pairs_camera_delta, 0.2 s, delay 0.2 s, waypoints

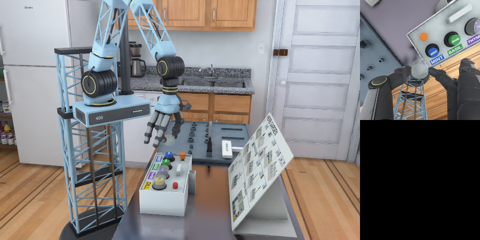R -44 63 1277, -3 96 29, -66 20 -72, 38, tips 0 -32 176, 30 106 172, 0 29 178, -30 95 176. Camera 1538, 1 -95 -31

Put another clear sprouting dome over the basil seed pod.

position x=-6 y=+32 z=-95 rotation rx=-0.5 ry=-0.1 rz=+0.1 grip=-14 thumb thumb_x=+0 thumb_y=+12 thumb_z=-3 index index_x=+0 index_y=+3 index_z=-2 middle middle_x=+0 middle_y=-17 middle_z=-5 ring ring_x=+0 ring_y=+0 ring_z=+0
